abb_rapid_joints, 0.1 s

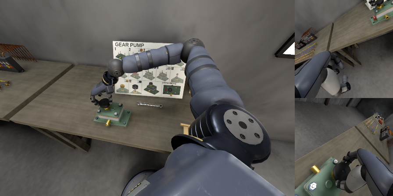R joints 98 49 -104 110 86 -44 10, 523 -115 993, 0 0 -100, 61 79 1, 47, tips 14 15 125, 24 76 125, 6 77 125, -10 43 56, -22 42 51. L joints 88 100 -72 120 105 -67 -10, 401 400 1099, 0 0 -100, -86 51 0, 9, tips 18 -30 107, 18 -64 108, 6 -43 74, -10 -40 66, -22 -39 60. Torso joints 709. Base. Head -42 48. Camera 109 -52 1419, 50 -45 -74, -67 -74 0
T_ROB_R: MoveAbsJ [97.7,49.3,-103.6,109.8,85.8,-44.0,10.2], vmax, fine, tool0;
T_ROB_R: g_MoveTo 46.5;
T_ROB_R: Set_thumb [14.4,15.1,124.6];
T_ROB_R: Set_index [23.6,76.3,125.0];
T_ROB_R: Set_middle [5.9,76.9,124.5];
T_ROB_R: Set_ring [-10.2,42.8,56.0];
T_ROB_R: Set_little [-22.1,42.0,50.5];
T_ROB_L: MoveAbsJ [87.8,100.2,-71.6,119.9,104.9,-67.4,-10.2], vmax, fine, tool0;
T_ROB_L: g_MoveTo 8.6;
T_ROB_L: Set_thumb [17.6,-30.1,106.6];
T_ROB_L: Set_index [17.9,-64.2,107.9];
T_ROB_L: Set_middle [5.9,-43.1,74.4];
T_ROB_L: Set_ring [-10.1,-39.9,66.1];
T_ROB_L: Set_little [-21.6,-39.2,59.9];
Set_torso [709.3];
Set_base [0.0,0.0,0.0];
Set_head [-41.9,48.0];

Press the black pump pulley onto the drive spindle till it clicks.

T_ROB_R: MoveAbsJ [98.0,49.4,-103.5,109.9,86.2,-44.6,10.2], vmax, fine, tool0;
T_ROB_R: g_MoveTo 31.9;
T_ROB_R: Set_thumb [18.6,58.4,110.3];
T_ROB_R: Set_index [20.8,55.4,120.3];
T_ROB_R: Set_middle [5.7,56.5,118.2];
T_ROB_R: Set_ring [-10.5,42.2,55.6];
T_ROB_R: Set_little [-21.7,42.0,50.4];
T_ROB_L: MoveAbsJ [87.8,100.4,-71.6,120.1,104.9,-67.3,-10.2], vmax, fine, tool0;
T_ROB_L: g_MoveTo 9.0;
T_ROB_L: Set_thumb [17.5,-30.1,106.6];
T_ROB_L: Set_index [17.4,-64.4,107.3];
T_ROB_L: Set_middle [6.7,-43.3,74.6];
T_ROB_L: Set_ring [-10.2,-40.1,65.7];
T_ROB_L: Set_little [-21.4,-39.2,59.9];
